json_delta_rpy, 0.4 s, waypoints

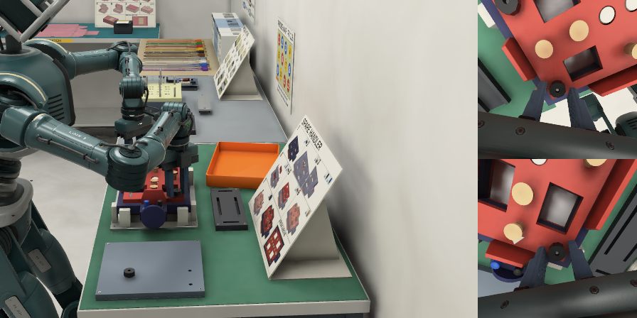R 428 -72 71, 1 -1 -100, 82 58 0, 32. L 308 156 83, 1 -1 -100, -64 -77 0, 32. Base. Camera 427 -1732 763, 9 94 -34, 100 -9 2

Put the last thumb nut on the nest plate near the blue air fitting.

{"right": {"rotation": {"roll": -0.1, "pitch": 0.6, "yaw": 51.2}}, "left": {"position": {"x": -0.5, "y": -0.1, "z": 12.7}, "rotation": {"roll": -0.1, "pitch": 0.0, "yaw": 19.9}}, "base": {"forward": -0.1, "left": -0.1, "turn_left": 0.0}}
